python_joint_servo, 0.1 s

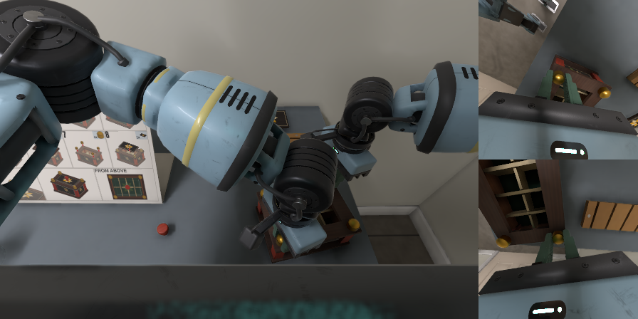R joints 103 46 -107 112 -91 77 -43, 407 -212 98, 0 0 -100, 95 31 0, 21. L joints 109 -4 -108 108 -86 69 43, 265 -84 99, 0 0 -100, 92 39 0, 22. Torso joints 515. Base. Head 0 50. Camera 93 0 541, 64 0 -77, 0 -100 0
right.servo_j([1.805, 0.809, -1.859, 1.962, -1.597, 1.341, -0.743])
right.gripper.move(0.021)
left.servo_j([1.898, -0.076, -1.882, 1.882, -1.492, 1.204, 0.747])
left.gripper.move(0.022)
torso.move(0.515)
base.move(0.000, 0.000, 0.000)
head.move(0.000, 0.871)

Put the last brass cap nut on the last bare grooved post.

right.servo_j([1.795, 0.805, -1.863, 1.958, -1.606, 1.333, -0.741])
right.gripper.move(0.000)
left.servo_j([1.889, -0.080, -1.891, 1.876, -1.502, 1.198, 0.748])
left.gripper.move(0.000)
head.move(0.002, 0.870)
